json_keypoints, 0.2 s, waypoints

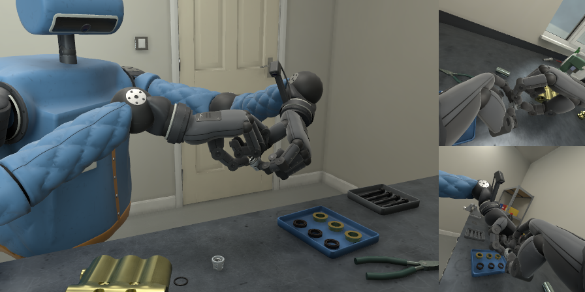R 581 -135 153, 45 39 -81, 81 19 55, 3, tips 17 31 109, 25 56 109, 6 45 64, -14 43 57. L 585 -130 135, -62 -54 -58, -74 64 20, 2, tips 15 -31 107, 25 -56 109, 6 -44 65, -13 -41 58. Camera 757 -779 365, -34 90 -27, 94 35 0
{"right": {"points": [526.9, -181.2, 249.8, 571.4, -136.9, 146.9, 590.0, -132.4, 159.4], "thumb": [16.8, 31.4, 109.0], "index": [24.8, 56.2, 109.4], "middle": [5.6, 45.2, 63.7], "ring": [-13.6, 43.2, 56.7]}, "left": {"points": [658.6, -65.9, 204.5, 576.4, -123.3, 137.6, 592.8, -137.4, 133.2], "thumb": [14.8, -31.4, 107.4], "index": [24.7, -55.8, 109.1], "middle": [5.6, -44.0, 64.9], "ring": [-13.4, -41.2, 57.9]}}

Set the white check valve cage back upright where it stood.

{"right": {"points": [526.1, -182.9, 251.9, 571.9, -138.3, 149.8, 588.4, -134.4, 160.9], "thumb": [22.1, 56.3, 93.5], "index": [23.8, 35.4, 93.3], "middle": [5.6, 44.7, 64.6], "ring": [-13.5, 43.3, 57.0]}, "left": {"points": [658.6, -65.1, 203.6, 577.1, -123.2, 136.5, 592.0, -136.0, 132.5], "thumb": [20.6, -52.0, 96.1], "index": [22.8, -35.4, 93.4], "middle": [5.6, -45.0, 63.1], "ring": [-13.3, -41.3, 57.6]}}
